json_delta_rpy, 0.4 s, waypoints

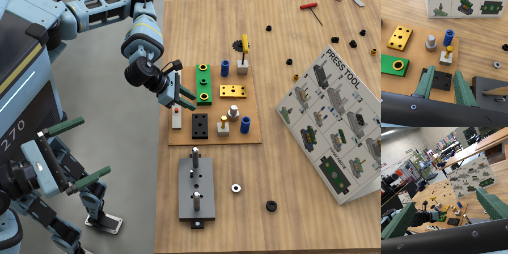R 410 -86 454, 55 83 -9, 77 -55 -33, 110. L 464 317 157, 67 27 -69, 37 -93 1, 34. Base. Camera 771 -382 1102, -24 52 -82, 93 38 -3

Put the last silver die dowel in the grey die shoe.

{"right": {"rotation": {"roll": 0.0, "pitch": 0.0, "yaw": -0.1}}, "left": {"position": {"x": -80.4, "y": 116.4, "z": -29.3}, "rotation": {"roll": 0.3, "pitch": 0.2, "yaw": 5.2}}, "base": {"forward": -0.1, "left": 0.2, "turn_left": 0.0}}
